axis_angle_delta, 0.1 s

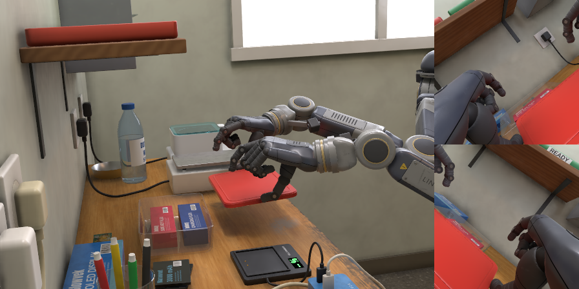R 694 -77 109, 65 25 -71, 66 27 70, 46, tips 14 4 120, 15 87 120, 6 43 74, -10 40 66, -22 39 60. L 699 126 111, 66 -26 -71, -65 27 -71, 45, tips 14 -5 119, 15 -87 120, 6 -44 74, -10 -40 66, -21 -39 60. Camera 926 1058 409, -18 -96 -23, -98 19 -5

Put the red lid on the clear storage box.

right position: 3.6 1.2 1.0; rotation: 0.73 -0.30 -0.62 0.8; gripper: 4.4; thumb: 0.5 0.3 -0.1; middle: 0.0 0.0 0.0; ring: 0.0 0.0 0.0; little: 0.0 0.0 0.0
left position: 3.8 0.8 0.9; rotation: -0.46 -0.09 -0.89 1.1; gripper: 4.4; thumb: 0.5 -0.2 0.0; index: 0.0 0.0 0.0; ring: 0.0 0.0 -0.1; little: 0.0 0.0 0.0
